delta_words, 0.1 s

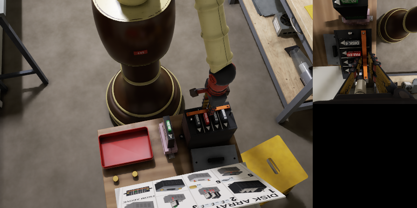R 193 1076 486, 0 100 1, -20 -1 98, 22. Base. Camera 1260, -1 90 43, 100 2 0

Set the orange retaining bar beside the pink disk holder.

R right 0 close 22 B500500500
